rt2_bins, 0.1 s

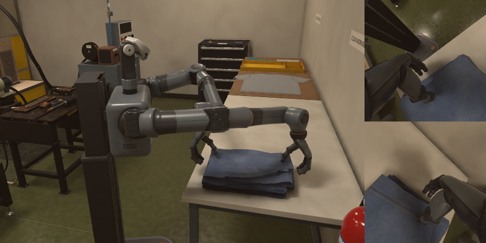R 721 -169 917, -44 15 -89, 84 -28 -46, 60, tips 16 9 124, 27 85 125, 6 85 125, -16 85 121. L 379 -57 919, 54 -18 -82, 78 -27 57, 59, tips 16 -9 123, 27 -85 124, 6 -85 124, -16 -85 121. Base. Camera 181 -1291 1590, 6 93 -37, 100 -8 -2

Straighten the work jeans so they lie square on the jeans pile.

0 129 128 128 128 126 128 89 128 128 128 128 128 128 128 128 128 128 128 128 127 128 128 128 128 128 91 128 128 128 128 127 128 128 128 128 128 128 128 128 128 128
